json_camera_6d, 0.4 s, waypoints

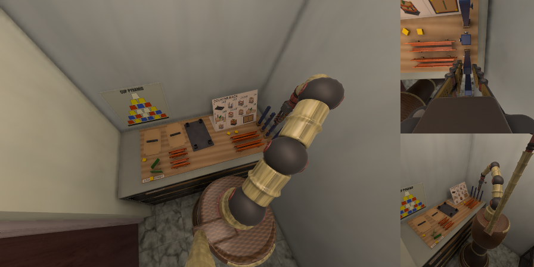R 590 -96 1002, 0 53 85, 96 -23 14, 26. Base. Camera 1054, 0 -53 -85
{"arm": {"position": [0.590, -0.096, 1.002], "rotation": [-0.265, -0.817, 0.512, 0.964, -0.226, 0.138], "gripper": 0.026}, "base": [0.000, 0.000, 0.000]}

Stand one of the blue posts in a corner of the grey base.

{"arm": {"position": [0.590, -0.096, 1.002], "rotation": [-0.265, -0.818, 0.511, 0.964, -0.225, 0.140], "gripper": 0.000}, "base": [0.000, 0.000, 0.000]}
